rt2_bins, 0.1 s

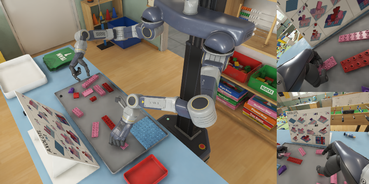R 511 -300 949, -4 68 -73, 99 -5 -10, 26, tips 15 19 124, 15 75 125, 6 44 74, -10 40 66, -21 39 60. L 551 77 787, 0 0 -100, -99 -11 0, 8, tips 17 -30 107, 18 -63 108, 6 -43 74, -10 -40 66, -21 -39 60. Base. Camera 831 625 1649, -45 -60 -67, -78 63 -4

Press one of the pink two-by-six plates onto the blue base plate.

0 128 128 128 128 128 128 187 128 128 128 128 128 128 128 128 128 128 128 128 128 128 128 128 128 128 128 128 128 255 128 128 127 128 129 127 128 128 128 128 128 128 128 128 127 128 128 128
